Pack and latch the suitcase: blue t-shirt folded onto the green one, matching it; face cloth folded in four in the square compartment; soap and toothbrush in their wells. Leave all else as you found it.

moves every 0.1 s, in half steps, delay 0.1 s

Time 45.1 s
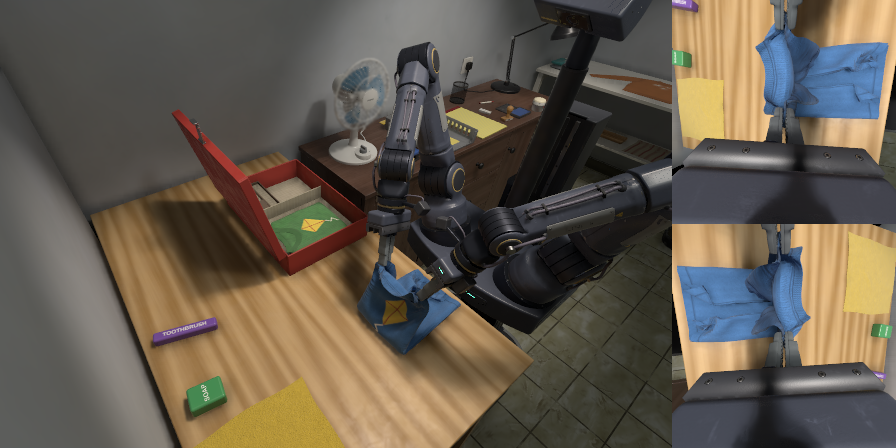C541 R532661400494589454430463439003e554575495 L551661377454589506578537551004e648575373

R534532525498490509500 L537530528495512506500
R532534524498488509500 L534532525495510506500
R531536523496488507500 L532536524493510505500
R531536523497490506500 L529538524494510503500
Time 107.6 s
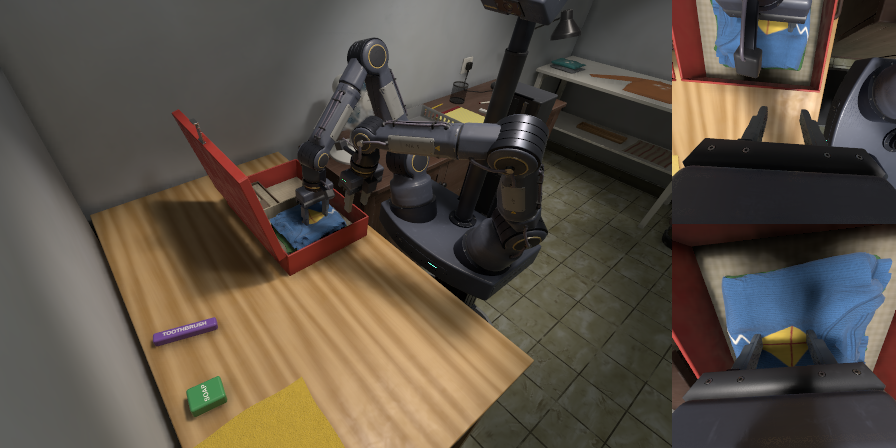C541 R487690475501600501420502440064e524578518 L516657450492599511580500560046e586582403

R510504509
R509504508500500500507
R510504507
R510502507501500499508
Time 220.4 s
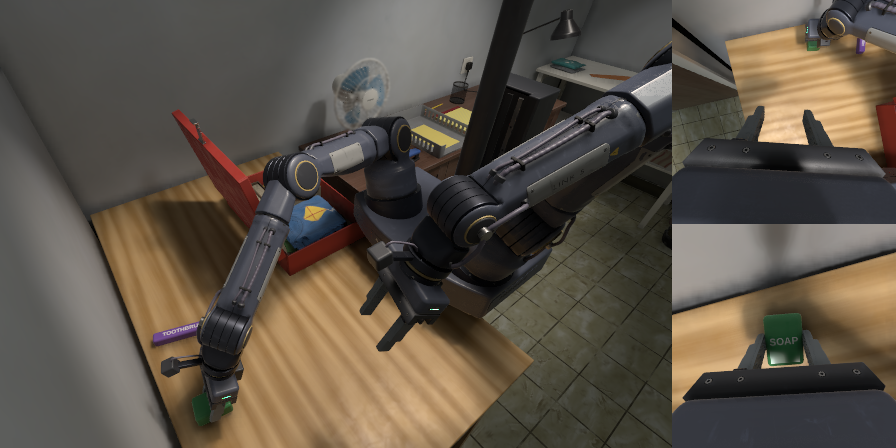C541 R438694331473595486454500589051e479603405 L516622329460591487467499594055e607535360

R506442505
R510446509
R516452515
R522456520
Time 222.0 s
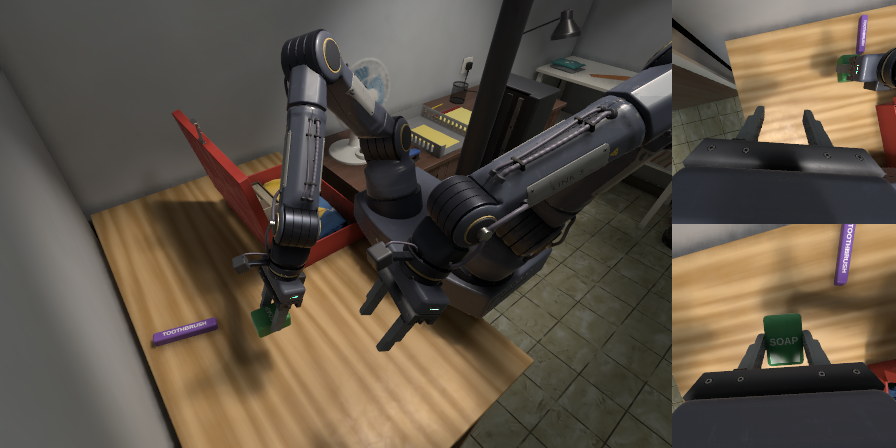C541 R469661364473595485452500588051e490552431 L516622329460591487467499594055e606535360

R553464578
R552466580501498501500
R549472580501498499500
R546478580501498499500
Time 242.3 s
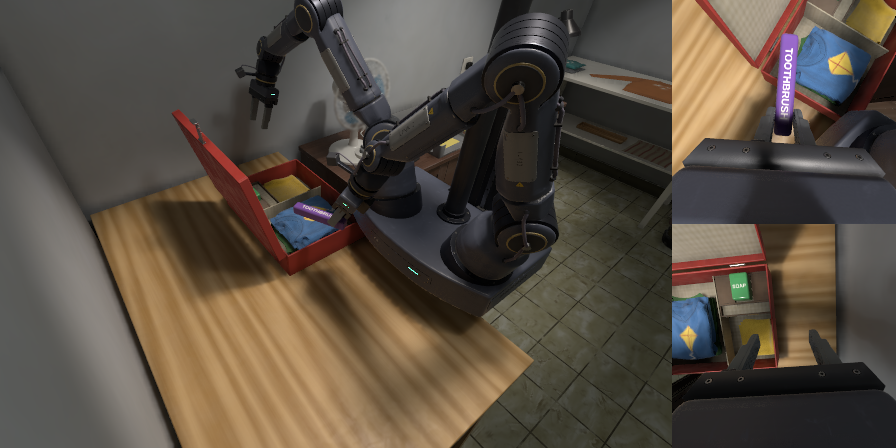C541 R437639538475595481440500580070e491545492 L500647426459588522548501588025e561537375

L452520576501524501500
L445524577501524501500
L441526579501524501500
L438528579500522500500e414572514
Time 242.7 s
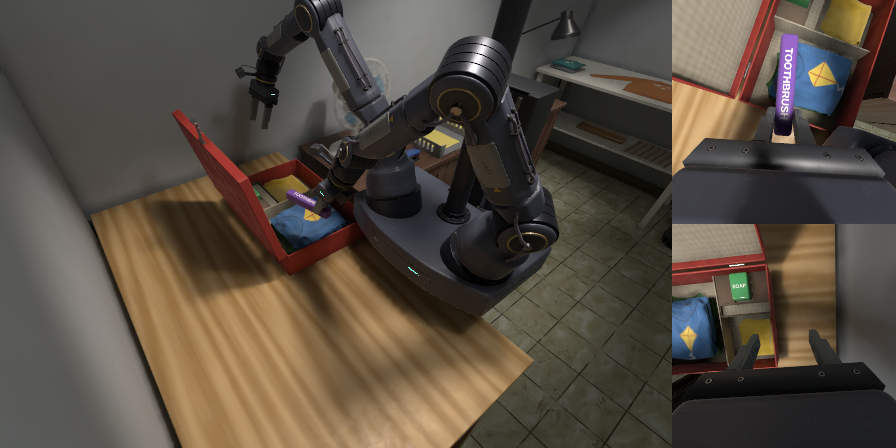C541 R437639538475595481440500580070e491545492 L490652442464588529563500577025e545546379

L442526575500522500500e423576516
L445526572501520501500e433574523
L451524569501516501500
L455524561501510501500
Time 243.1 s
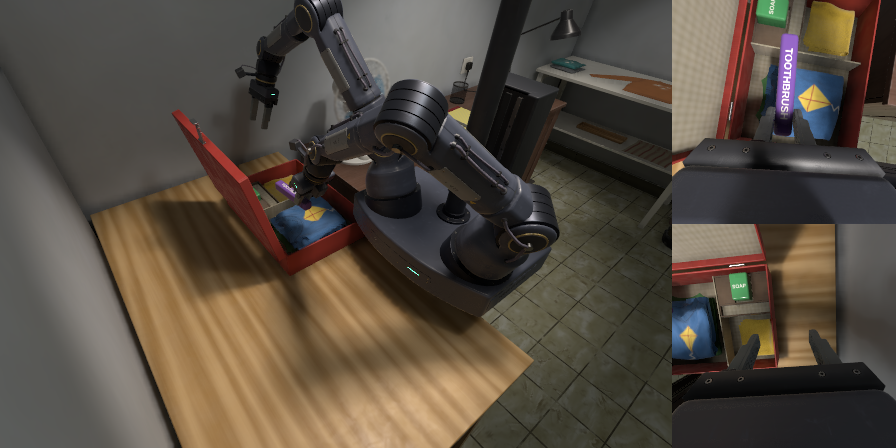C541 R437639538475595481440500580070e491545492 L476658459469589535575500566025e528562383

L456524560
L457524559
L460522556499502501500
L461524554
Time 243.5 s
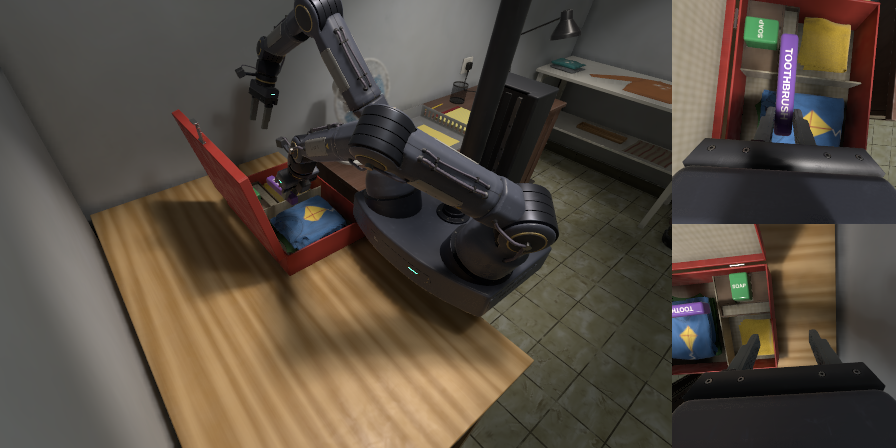C541 R437639538475595481440500580070e491545492 L466664472471588537578500562025e520574392

L463522550501502501500
L465522547
L467522545
L468520544
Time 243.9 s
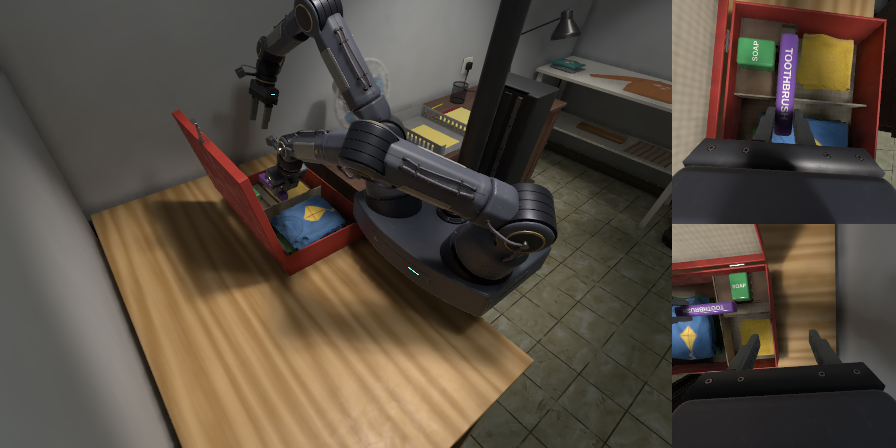C541 R437639538475595481440500580070e491545492 L458669483472588537579500561025e516586402

L471518541
L473518538501502501500
L476518532
L485510519
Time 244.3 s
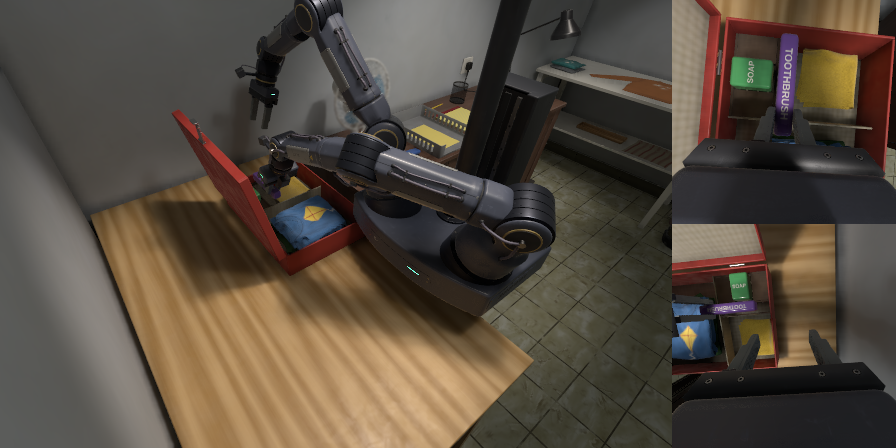C541 R437639538475595481440500580070e491545492 L451674492472588537579500561025e515597412

hold
hold
hold
hold
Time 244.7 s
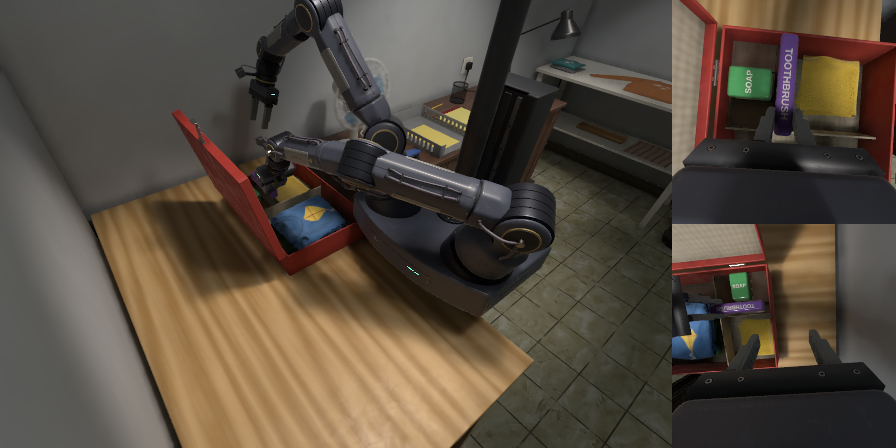C541 R437639538475595481440500580070e491545492 L448675494472588538580500560025e516601416

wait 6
L501506501
L500514503
L499520504
L499518504
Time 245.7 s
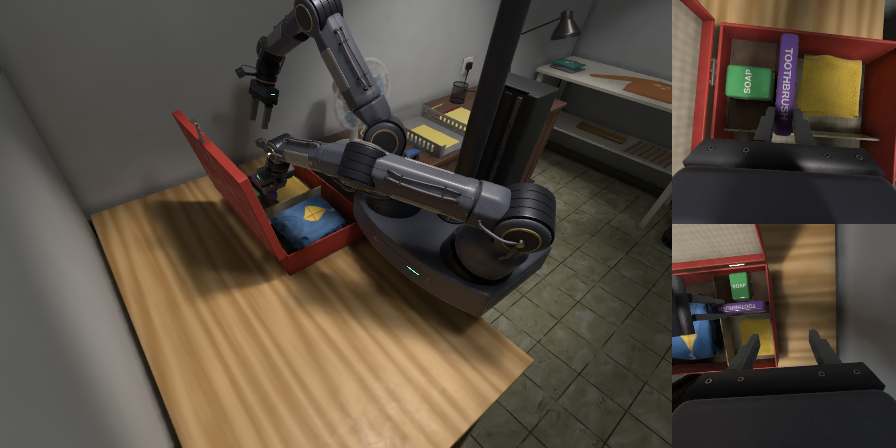C541 R437639538475595481440500580070e491545492 L448677495472588538580500560025e516603417

L502516504
L501510501
L503508500
L501506499
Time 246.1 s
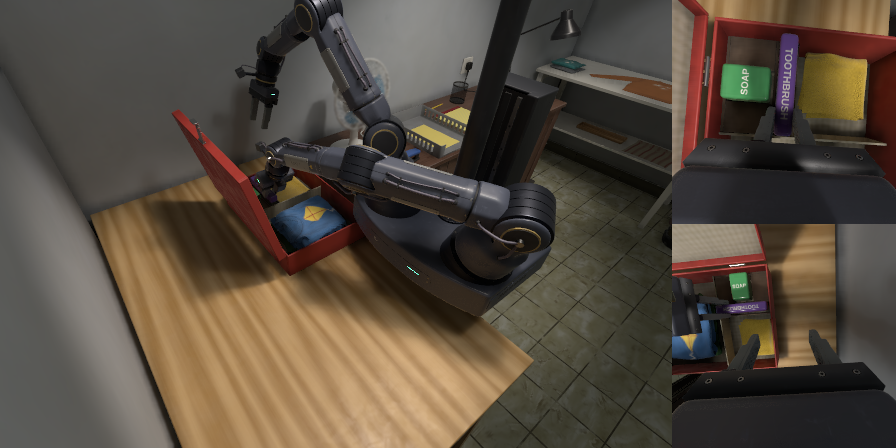C541 R437639538475595481440500580070e491545492 L448681496472588538580500560025e516606419

hold
L503500500
hold
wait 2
L504502498
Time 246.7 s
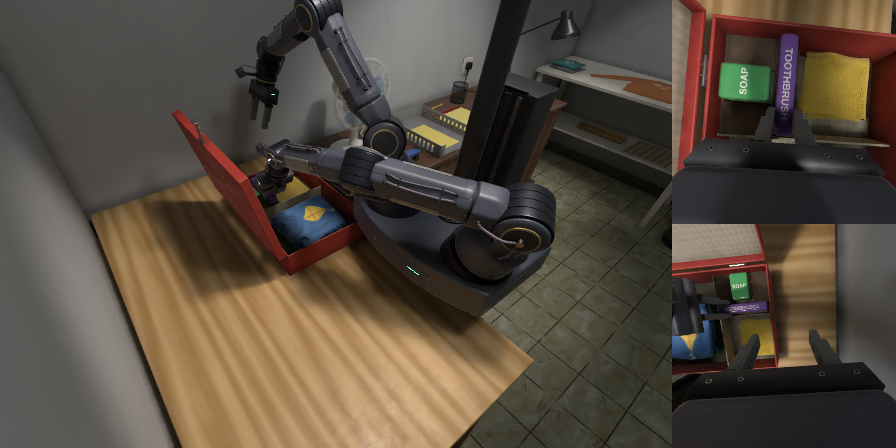C541 R437639538475595481440500580070e491545492 L447682496472588538580500560025e516607419

L504506498
L504508498
L501506499
L501506499
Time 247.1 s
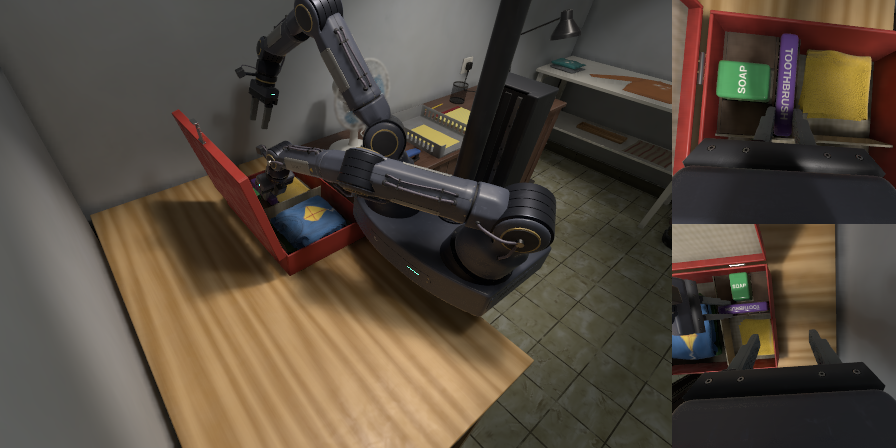C541 R437639538475595481440500580070e491545492 L447683496472588538580500560025e516608419

L504506498
L506504500
L504502498
L503500500
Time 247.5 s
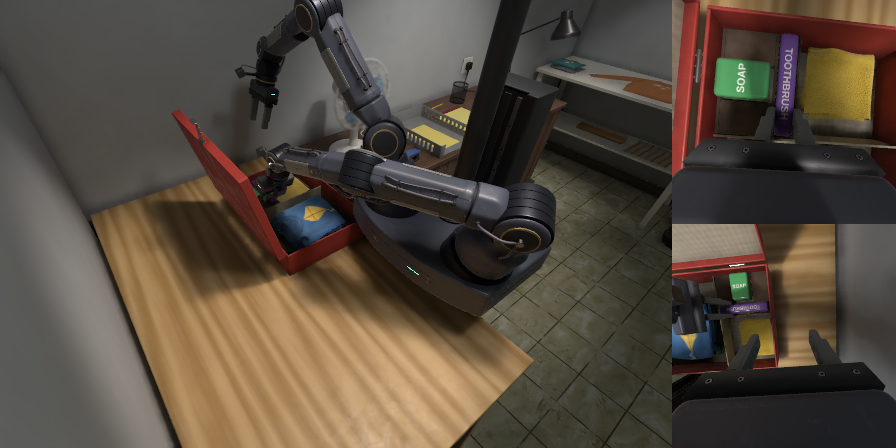C541 R437639538475595481440500580070e491545492 L447685495472588538580500560025e516609419

hold
hold
L503498500500500500513
hold
hold
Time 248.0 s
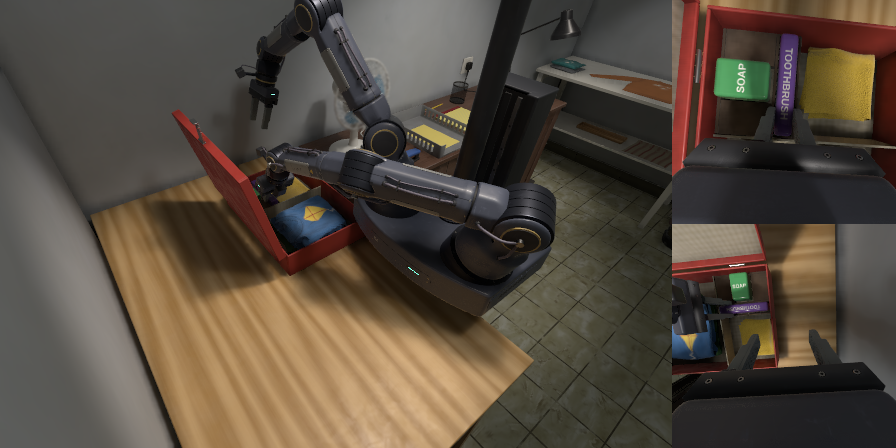C541 R437639538475595481440500580070e491545492 L447685495472588538580500561025e516609419

hold
hold
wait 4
L504496498
hold
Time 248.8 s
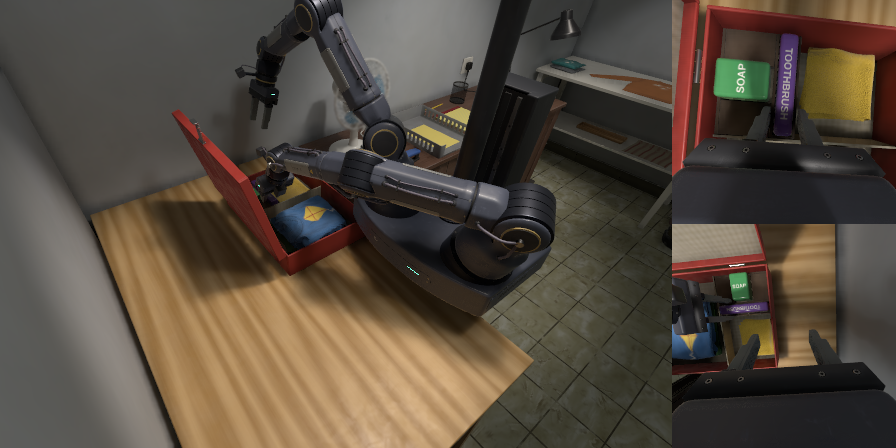C541 R437639538475595481440500580070e491545492 L447685496472588538580500561038e516609420

hold
hold
R511500494500500500497 L508480494
R519502488500500500495 L514460488
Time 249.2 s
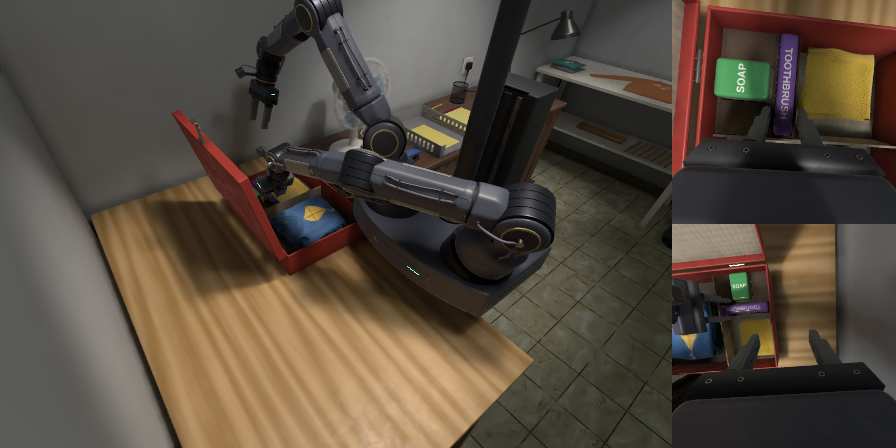C541 R437639538475595481440500580070e491545492 L448684495472588538580500561038e516609419

R523500483 L518450481e493454466
R523500483 L520450478
R523502483499500501500 L520450472504500504500
R527504482499500501495 L525450466507500507504
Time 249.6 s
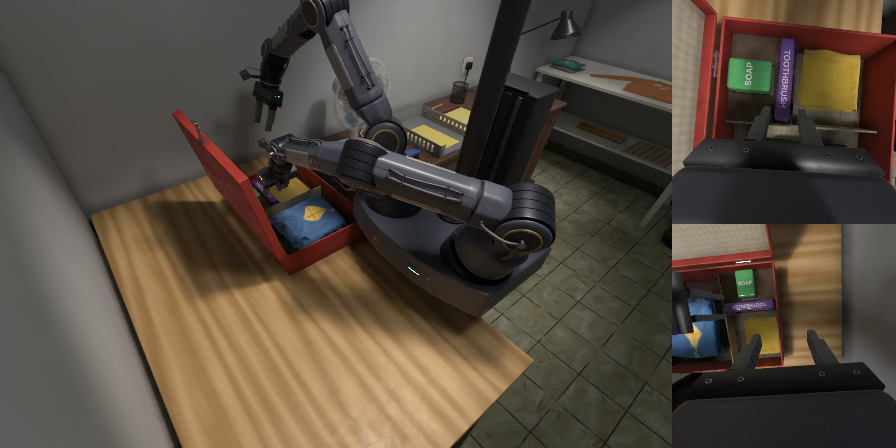C541 R441640534475595481440500580065e494543492 L451674492471588538580500561038e515599413

R529504480 L529452459507502507500
R532504480500498500497 L532450453509502505506
R533504479 L534448445510500507500
R532504477500500500497 L538450440510500507503
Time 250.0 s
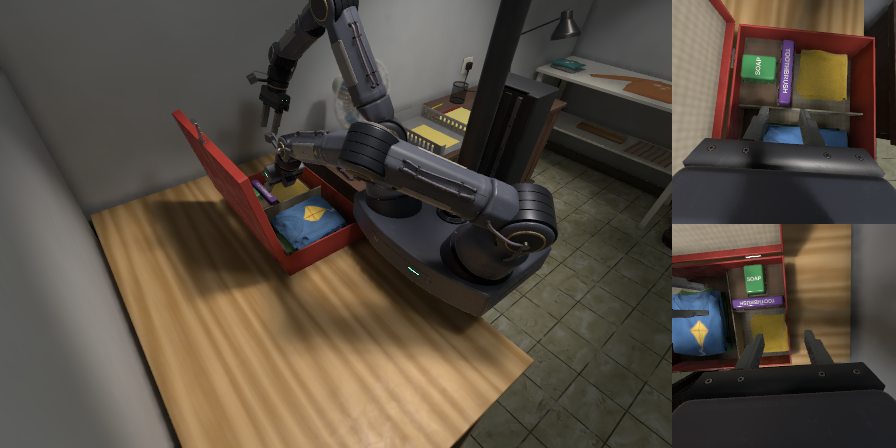C541 R447642530475595481439500579057e500540491 L457664482467584544580500560044e516584399

R534506477 L540450436510500507500
R536506476499500501496 L539452433510500507503
R536506476 L539452430512500508500
R537506474499500501497 L542452427515500511500
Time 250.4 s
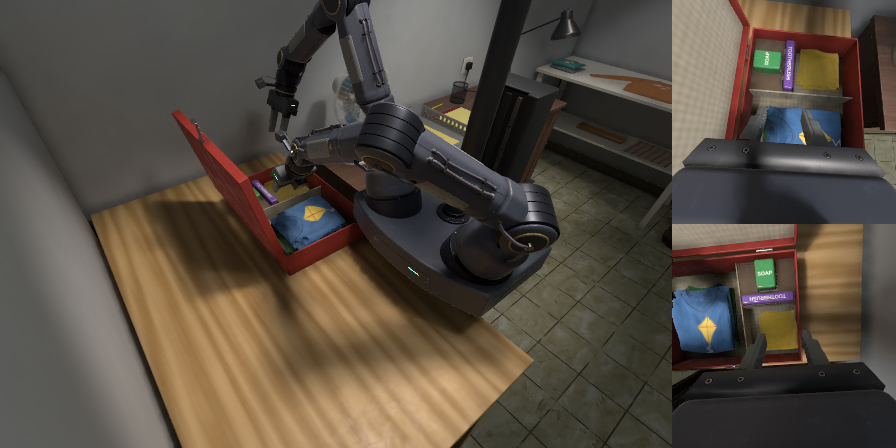C541 R454643525474595480439500580050e506537491 L464653468462578550580500560050e523569384

R537506474 L545454424516500512500
R536508473500500500497 L547456419516500512505
R536508473 L550456413516500512500
R537508471 L550458410516502512500
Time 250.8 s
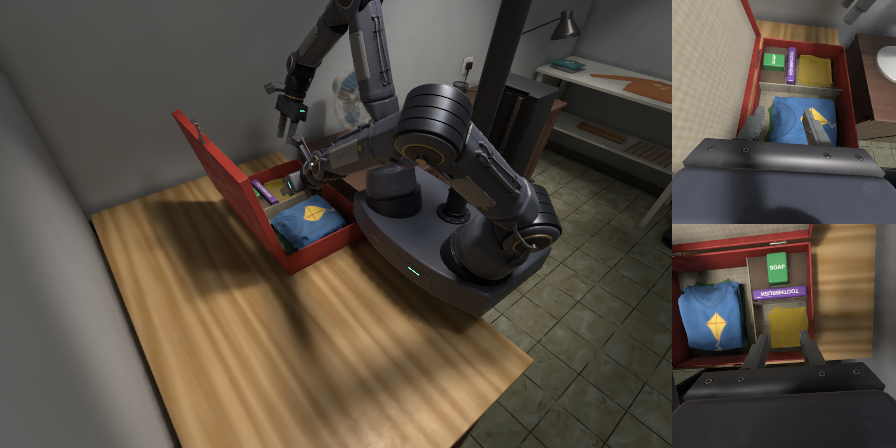C541 R461645520474594480439500580044e514535491 L474644452455568558579500561055e535557370

R535508470 L543460415516502512500
R534508472499500501495 L535462418516500512504
R533510473 L522464423516500512500
R533510473 L508466432516502512500
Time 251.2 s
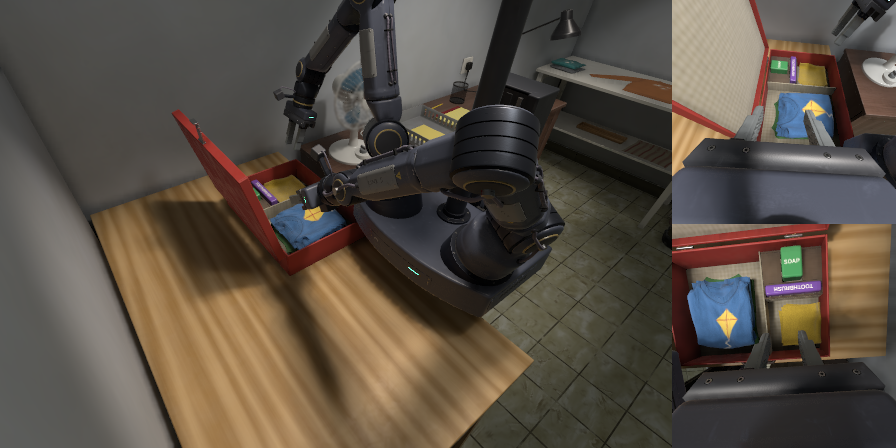C541 R468647514473594479440500580039e521533492 L482635433450556566580500561059e549554348

R530508470 L490466440519500509500e530640354
R528508472500500500495 L478466444522498506503
R529508475 L466468445523498505500
R526508478 L464470448526498502500
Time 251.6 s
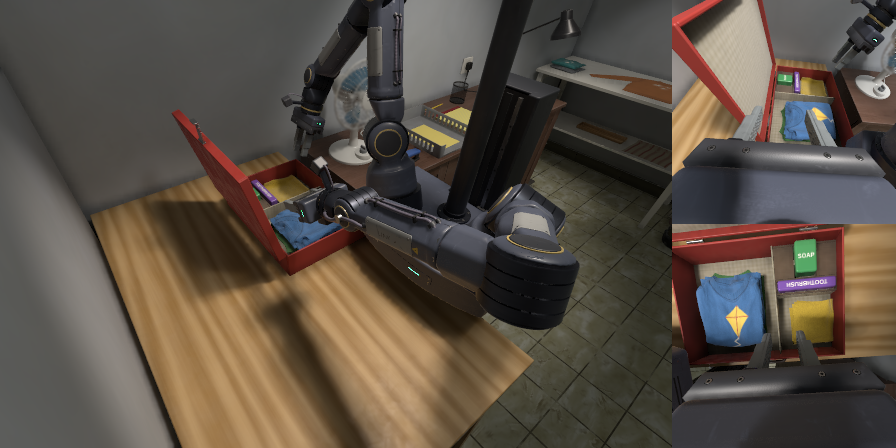C541 R474650508473594479439500580034e528533492 L479629421447544573579496561062e556580320

R525508479 L462472446524498500500
R523508478500500500497 L464476448524498500500
R522506479 L467480451521498500500
R520506481499500501500 L465480452518498501503
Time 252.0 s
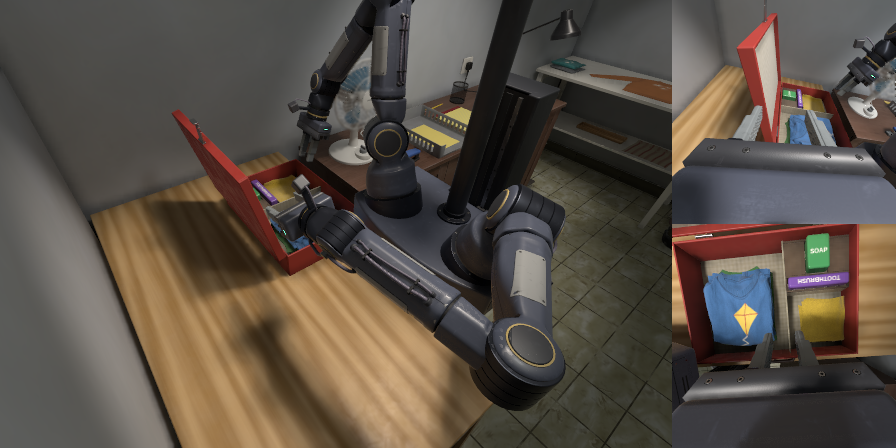C541 R479652503473594479440500580031e532532492 L471623409446530578579486560062e560610311

R518506484 L468482455517498499500
R516506485 L471486460516498501500e499558507
L483490477510498501500e496536507
R506500497
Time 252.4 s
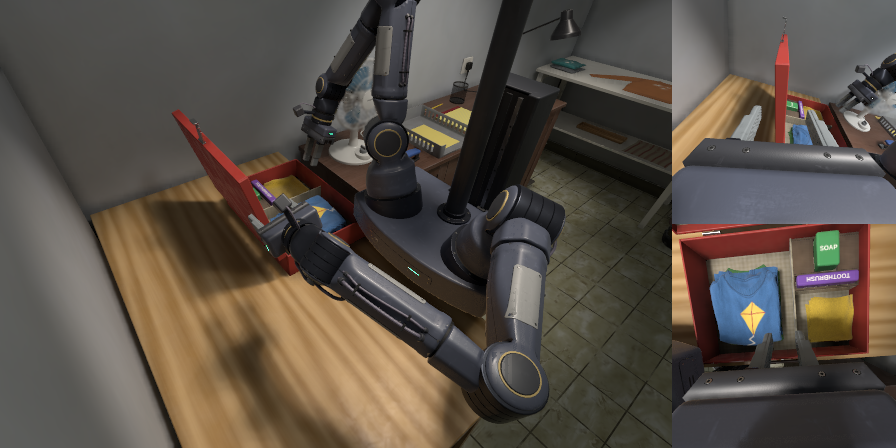C541 R482653500473594479440500580031e535532492 L464620400445520581578479559065e561625311

L501498501
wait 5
L501498501
hold
hold
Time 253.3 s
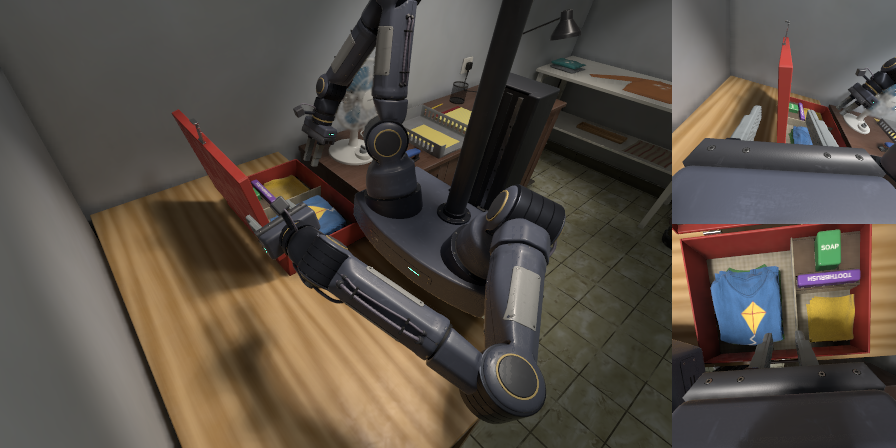C541 R482653500473594479440500580031e536532492 L464620400444520581578479559065e561627311

L501500501
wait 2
L501498499
L500498497 B498500500
L497498497 B496500500
L496498496 B495500500
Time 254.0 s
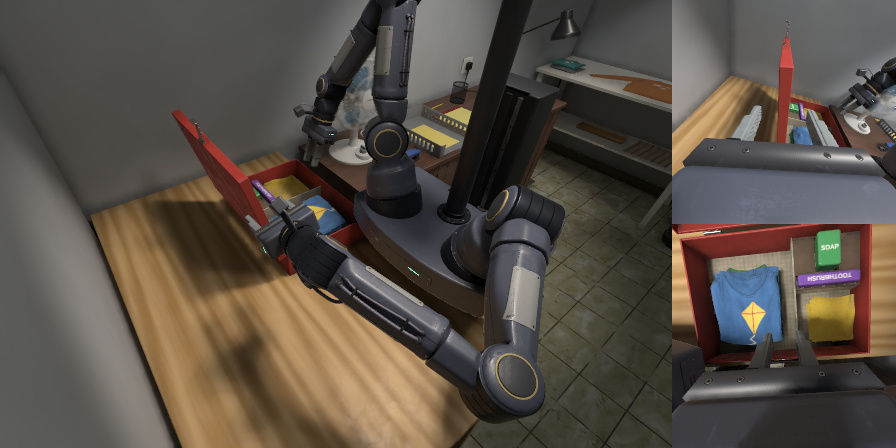C541 R482653500473594479440500580031e536532492 L463620399444520581578479559065e561627312

L493498493 B494500500
L490498491 B492500500
L487498491 B491500500
L487498491 B490500500
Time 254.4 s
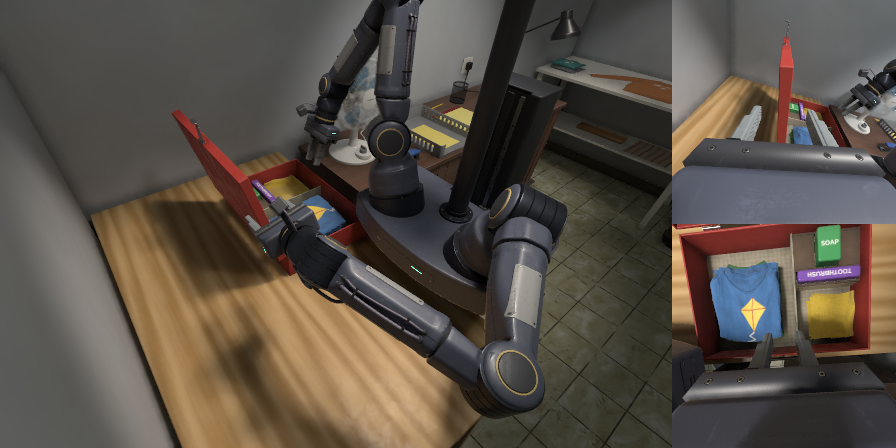C541 R484653501473594479440500580031e538532493 L463620399444520581578478559065e562627314

L484500488 B489500500
L484498485 B488500500
L482498484 B487500500
L479498484 B486500500
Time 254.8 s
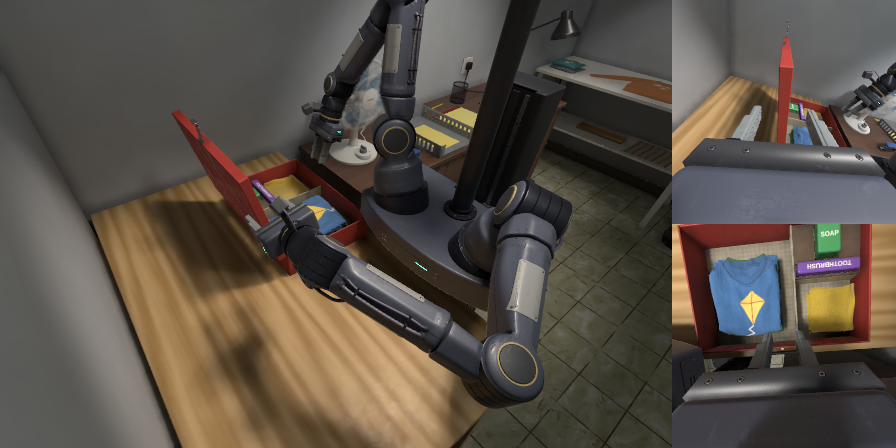C541 R488653504473594479440500580031e542532496 L464620400444520581578479559065e563628318

L478498483 B485500500
L479498484 B485500500
L477500481 B484500500
L475498480e485508511 B484500500
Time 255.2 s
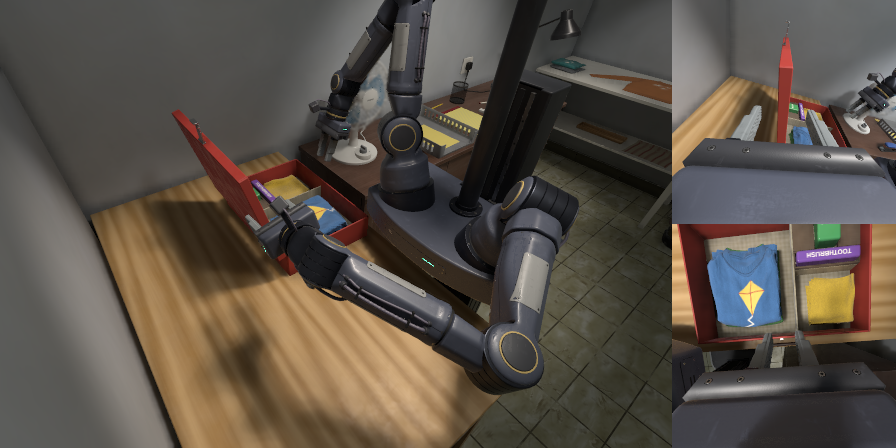C541 R493653508473594479440500580031e547532500 L464620400444520581578479559065e566629323

L475498480e481506512 B483500500
L475498480e481502512 B483499500
L475498480e481500512 B483499500
L474498481 B483500500
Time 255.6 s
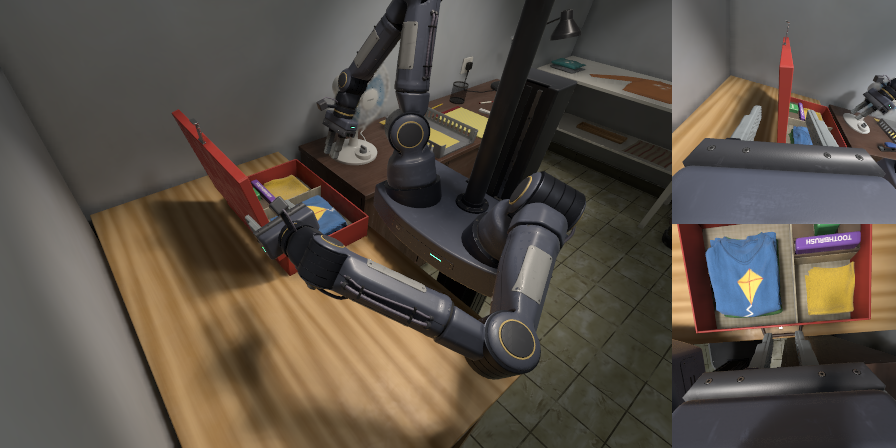C541 R499653512473594479440500580031e552532504 L464620399445520581578479559065e568630330

L475498480 B483500500
L476498478 B483500500
L477498481 B483500500
L477498481 B484500500
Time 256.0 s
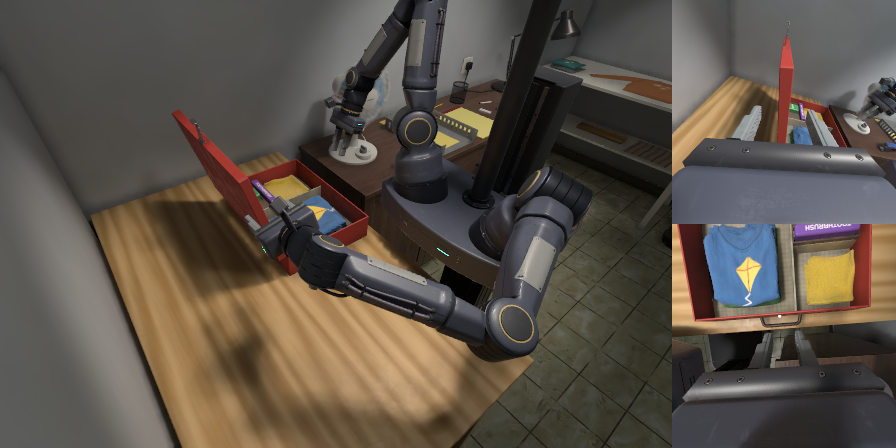C541 R504653517473594479439500580031e558532509 L463620399444520581578479559065e570629336

L478498483 B485500500
L478500483 B486500500
L479498484 B486500500
L484498485 B487500500
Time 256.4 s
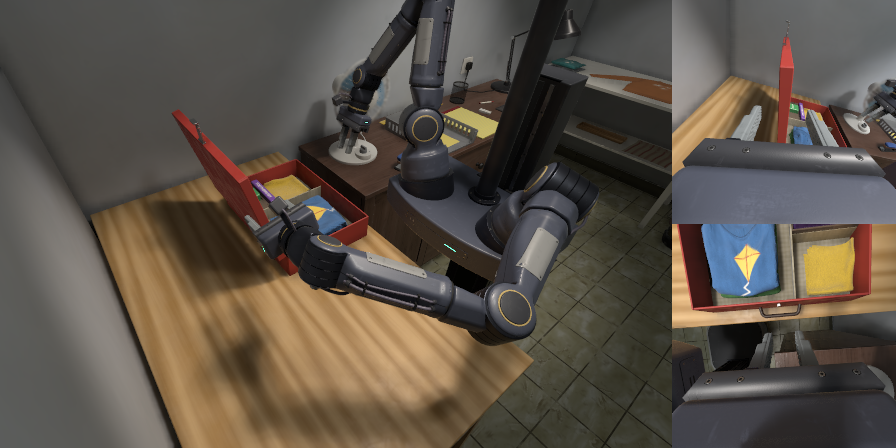C541 R510653521473594479440500580031e563532513 L463620400445520581578479559065e571628343

L484498485 B488500500
L485498487 B489500500
L485498489 B490500500
L488498492 B492500500
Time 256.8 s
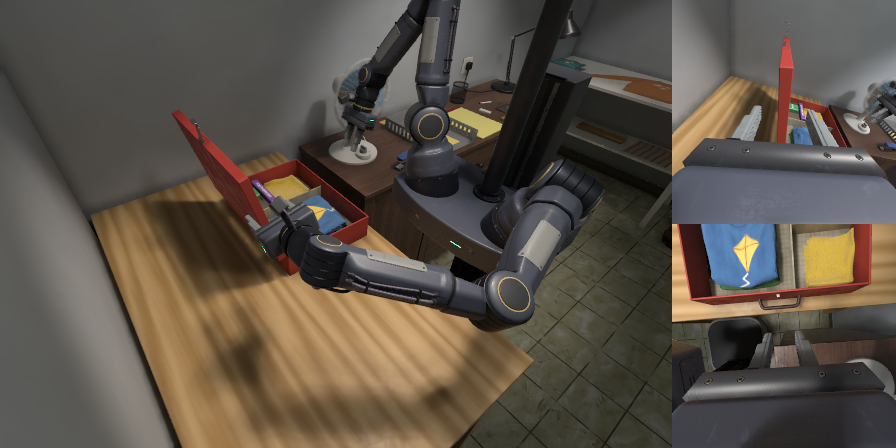C541 R514653524473594479440500580031e567532516 L464620399444520581578479559065e572627348

L491498492 B493500500
L492500490 B494500500
L495498493 B495500500
L499496499 B497500500
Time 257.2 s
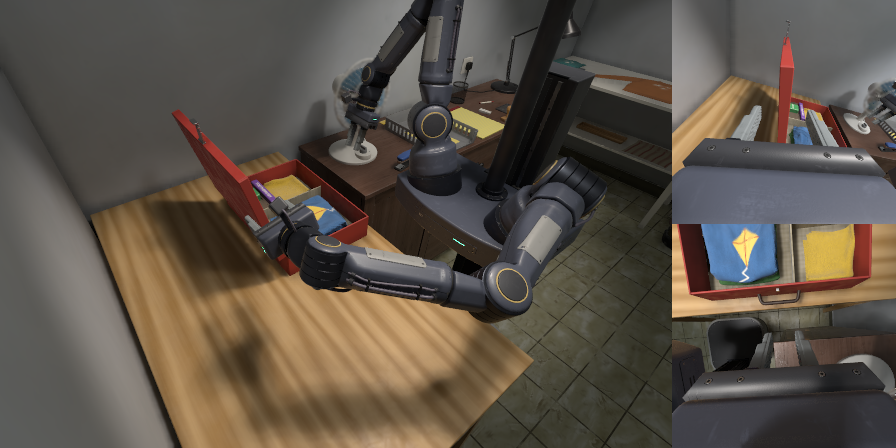C541 R516653526473594479440500580031e570532518 L463620399444520581578479559065e573626352

L500498497
hold
hold
hold
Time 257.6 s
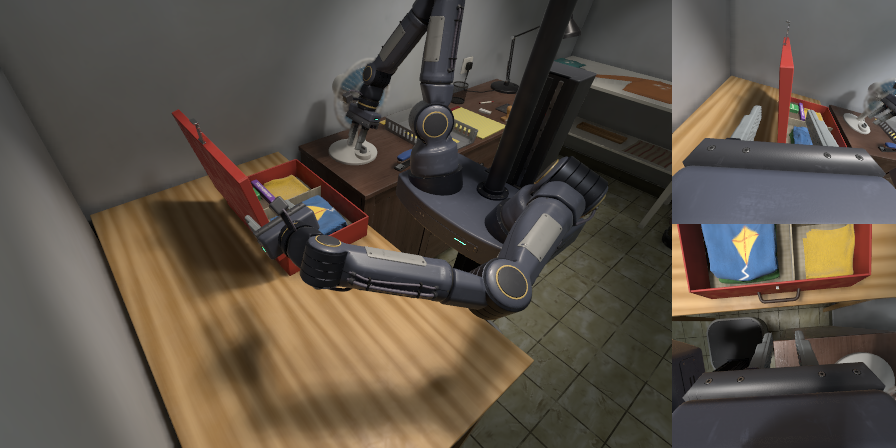C541 R517653526473594479440500580031e571532518 L463620399444520581578479559065e573625353

L495498512500500500495
L484500523501500499488
L476502535503500497500
L472500539503500497481
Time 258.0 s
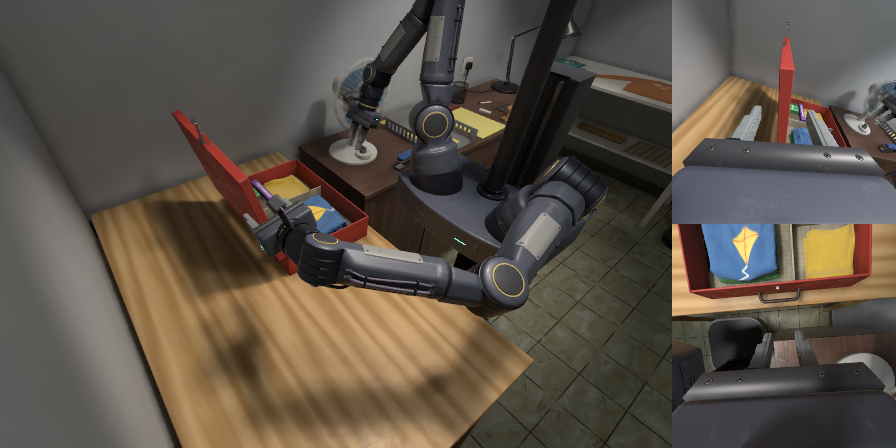C541 R517653526473594479440500580031e571532518 L462620402445520581578478559065e571625355

L472500542
L472498542500500500485
L476498535
L480498528
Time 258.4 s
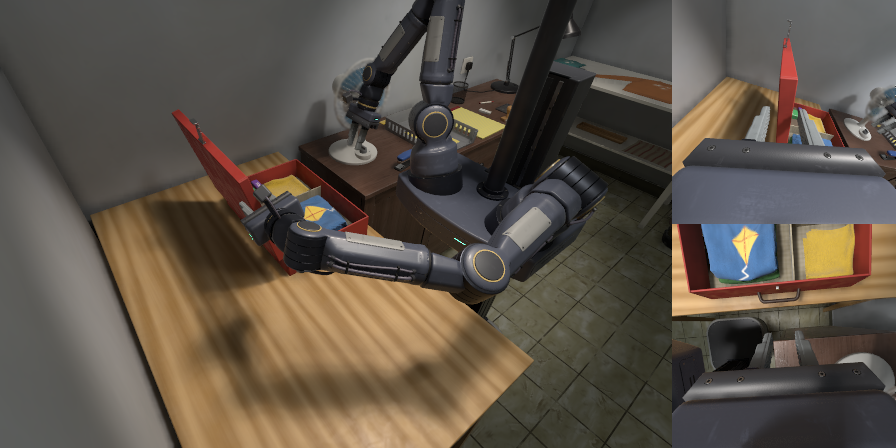C541 R517653526473594479440500580031e571532518 L455621410445520581578476558040e564623361

L491498516
hold
L504498498
L503498497500500500482
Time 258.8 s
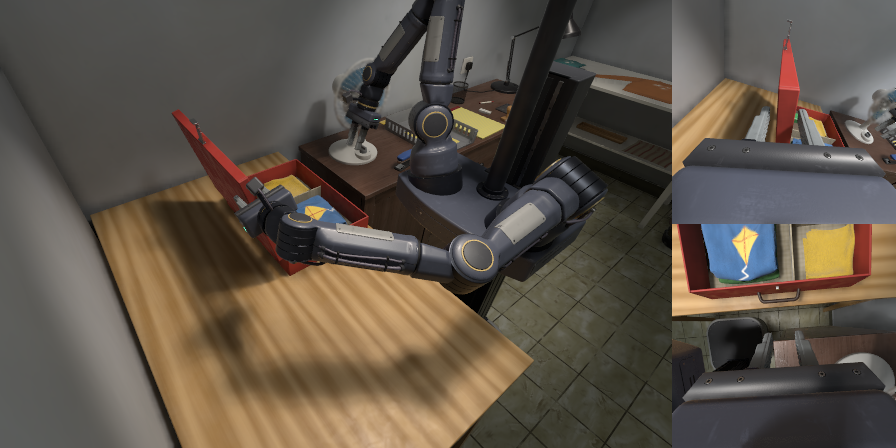C541 R517653526473594479440500580031e571532518 L452621414445520581578476558040e562622365

hold
hold
hold
hold
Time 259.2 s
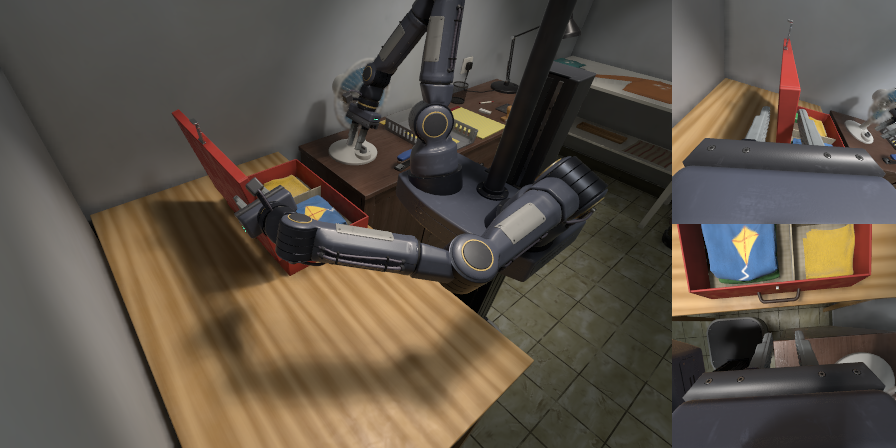C541 R517653526473594479440500580031e571532518 L452621414445520581578476558034e561622365

hold
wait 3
L507498501499500501500
L513496506496500504500
L523494513493500510500
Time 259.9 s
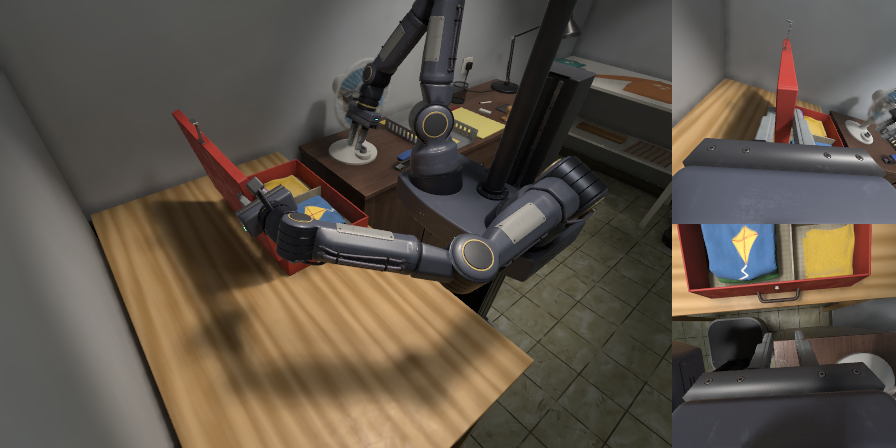C541 R517653526473594479440500580031e571532518 L452620414445520581578476559023e562622365

L532492518491500513500e524518473
L538492524488500516500
L542492528485500519500
L547494532484500521500
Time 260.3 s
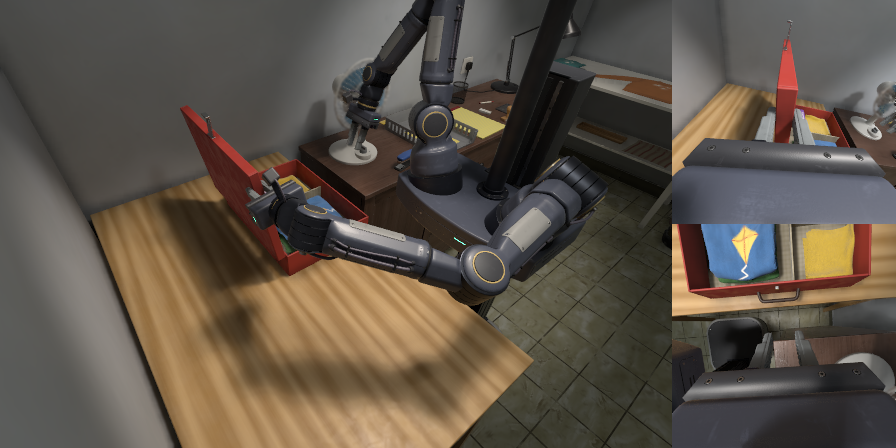C541 R517653526473594479440500580031e570532518 L457619418443520579579487560023e566625359

L553496534483502522500
L557500539481502523500
L560504541480500525500
L561508543479500526500e530498473
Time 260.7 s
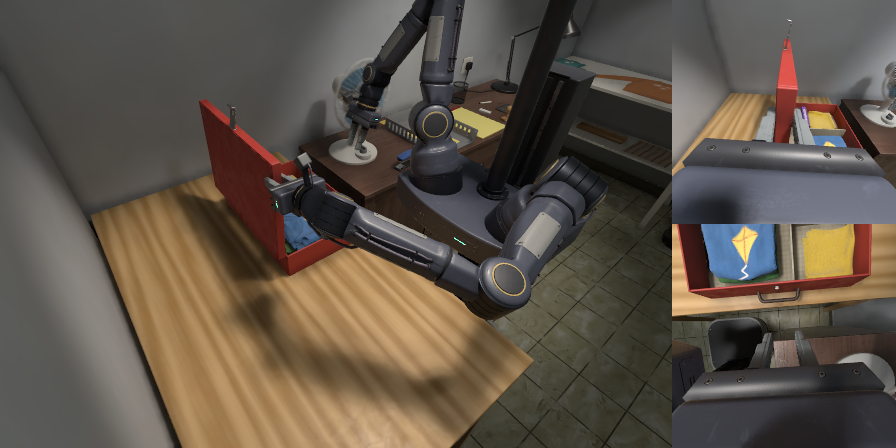C541 R517653526473594479440500580031e570532518 L467618426439520577579507560023e573625352

L561512543479502526500e527494476
L558516540480502525500
L557520539479500526500
L553524537480500525500
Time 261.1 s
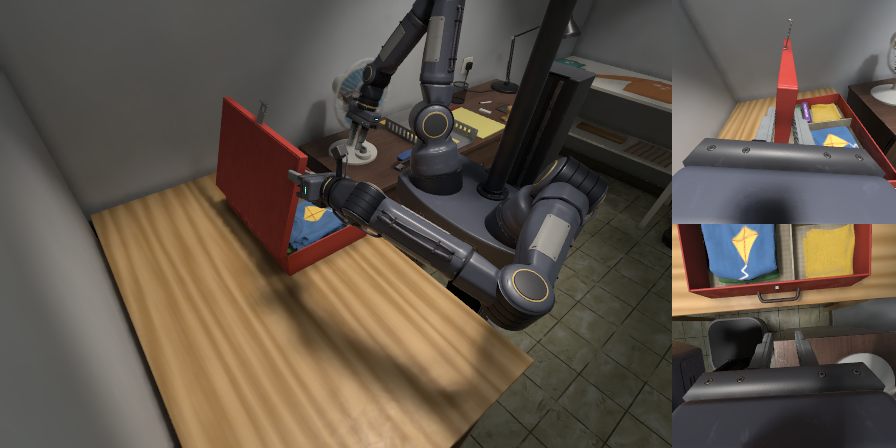C541 R517653526473594479440500580031e571532518 L479620434436520574576531558023e580623347

L547524535483500522500
L543526533484502521500
L535522527488502516500
L520512513492500509500
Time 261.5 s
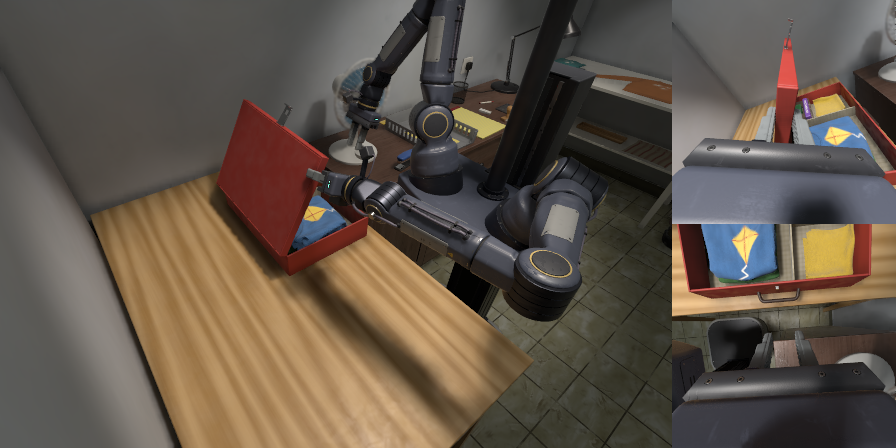C541 R517653526473594479440500580031e571532518 L488625442432518572569550553023e583608344

hold
hold
hold
L515508511495502506500
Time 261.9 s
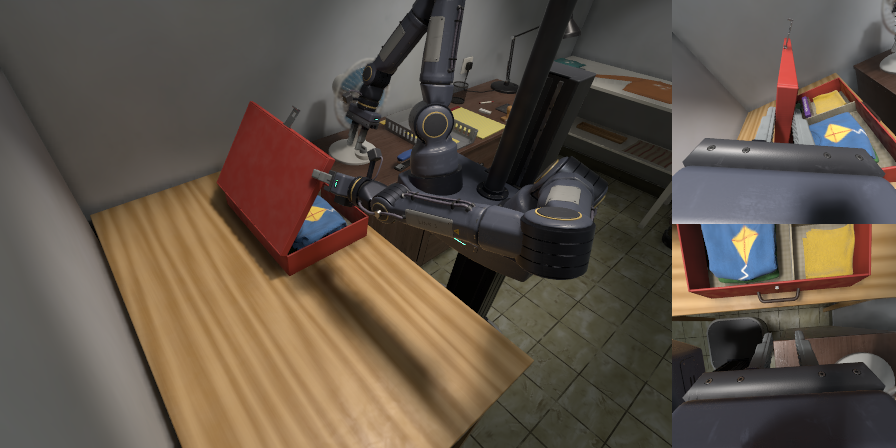C541 R517653526473594479440500580031e571532518 L491626443432517571567555551023e582591348

L528518520491502513500
L535526524487500518500
L538532527484500521500
L541540529481500523500
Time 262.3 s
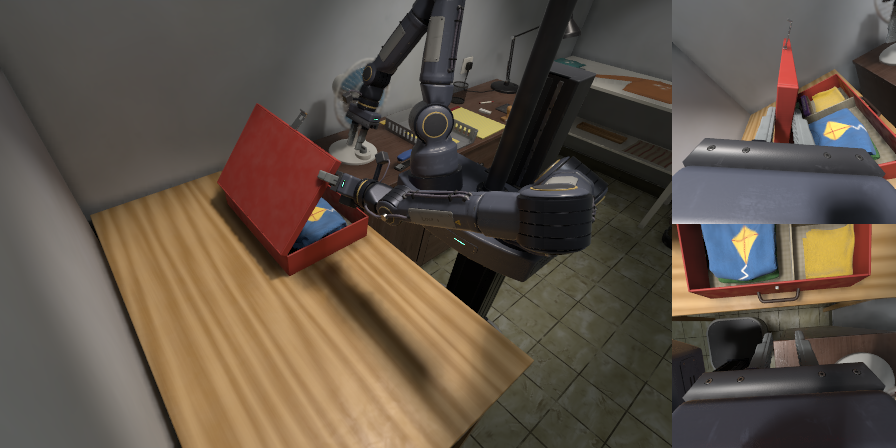C541 R517653526473594479440500580031e571532518 L495630447431516570562563547023e580582353

L542546531481500526500
L541552529481500526500
L539554528480500525500
L535556527480500525500
